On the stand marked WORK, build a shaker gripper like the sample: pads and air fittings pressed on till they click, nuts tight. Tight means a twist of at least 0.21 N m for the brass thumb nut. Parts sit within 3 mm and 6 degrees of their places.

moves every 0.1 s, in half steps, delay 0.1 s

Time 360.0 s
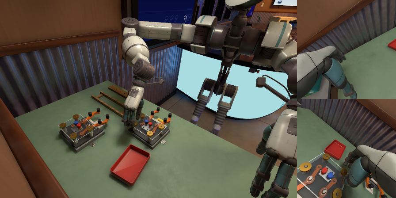C534 R486626388498600496452495412041t521527653i534588655m509589655e471544523 L578591305500600500555500584119t521514652i530370654m506370654e692588351

hold
hold
hold
R500508500500498500500t500502500i500499500m500498500
R502514500t500505500i500495500m500495500
R502514500m500495500
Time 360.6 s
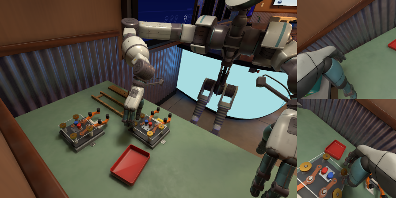C534 R486627388498600495453495412037t521529653i534587655m509587655e471545523 L578591305500600500555500584119t521514652i530370654m506370654e692588351

R500512500t500504500i500495500m500495500
R500508500t500504500i500495500m500495500
R500506500t500504500i500495500m500495500
Rt500504500i500495500m500495500
Rt500505500i500498500m500495500
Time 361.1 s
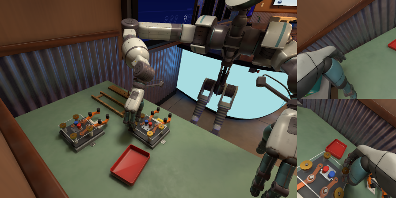C534 R487628388498600495453495412024t521534653i534580655m509579655e471546522 L578591306500600500555500584119t521514652i530370654m506370654e692588351

Rt500505500i500500499m500499500
Rt500505500i500501500
Rt501507498i499495499m500495498
Rt502520493i498488497m499488495
Rt503532488i497482494m499482492
Rt504534487i497482494m499482492
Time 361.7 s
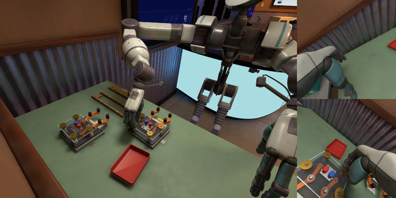C534 R487629388498600495453495412019t521538653i534578654m509576654e471546522 L578591305500600500555500584119t521514652i530370654m506370654e692588351

R498504500500502500500
R500502500500514500500t504534486i498483494
R500502500500526500500
R500502498502536500500
R502502499501542502500e501502461
R503502497500544502500
